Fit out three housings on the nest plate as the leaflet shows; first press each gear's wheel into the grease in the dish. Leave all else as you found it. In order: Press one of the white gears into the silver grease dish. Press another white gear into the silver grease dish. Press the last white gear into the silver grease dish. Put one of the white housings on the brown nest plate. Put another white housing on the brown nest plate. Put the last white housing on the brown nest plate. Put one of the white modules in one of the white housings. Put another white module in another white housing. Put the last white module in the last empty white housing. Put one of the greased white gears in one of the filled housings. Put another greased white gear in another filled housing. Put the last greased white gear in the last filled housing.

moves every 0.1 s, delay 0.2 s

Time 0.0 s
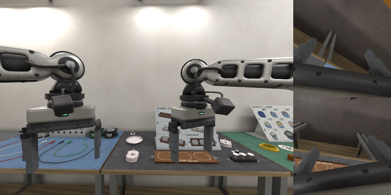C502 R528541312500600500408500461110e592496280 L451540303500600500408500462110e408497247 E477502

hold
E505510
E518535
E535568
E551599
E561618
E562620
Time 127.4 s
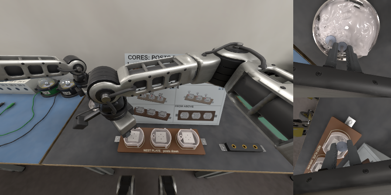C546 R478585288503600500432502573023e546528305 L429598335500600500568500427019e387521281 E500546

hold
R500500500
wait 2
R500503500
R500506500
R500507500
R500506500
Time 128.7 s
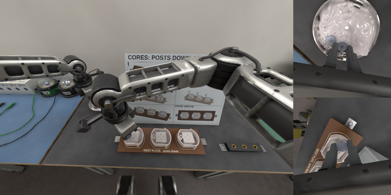C546 R477589288503600500432502573023e546530305 L429598335500600500568500427019e387521281 E500546

hold
hold
hold
R500499500 L500499500
R500494500 L500495500
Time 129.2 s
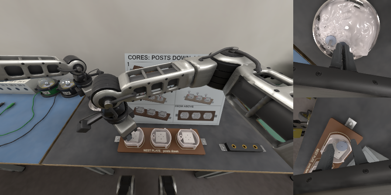C546 R477589288503600500432502573038e546530305 L429598335500600500568500427005e387521281 E500546

R501488500500500501500 L500489499
R504481500500500506500 L503477498500500498500
R507478501500500513500 L508467495500500494500
R512482501500499521500 L521469486499500486500
R516488501500499528500 L535476476499500477500
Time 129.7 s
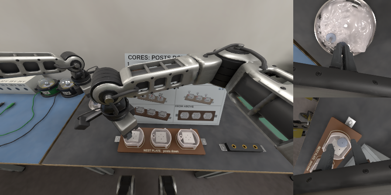C546 R478584288499600500432499573038e549528305 L430592335502600501568499427005e386519280 E500546

R519490501500499532500 L545483470500499470500
R520490501500499533500 L550486466499499466500
R520490501500499534500 L551487465499500465500e483515473
R521490501500499534500 L550487465499500465500e486515476
R521489500500499532500 L548486466499499465500e489517479
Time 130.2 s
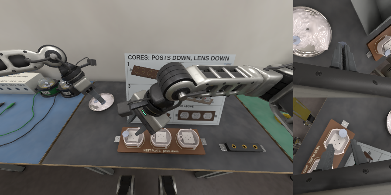C546 R487576289448586500441464572038e586539296 L449579321545590500561469427005e377522268 E500546

R520489500500499530500 L545485468499499466500
R519490502500500528500 L539487471499500470500
R518490503500500525500e520514453 L534488475500500474500
R516491502500500523500 L532489477500499476500
R513491502500500523500 L534489476499499475500
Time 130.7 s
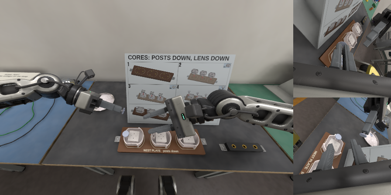C546 R498570289409542500471436571038e616548264 L475572303588547499532438428005e372531258 E500546

R509491502501500522500 L537488475499500474500
R502493501501500517500 L531490481500500480500
R495496500500500510500 L522494489500499489500
R494498500500500504500 L512497495500500495500
hold
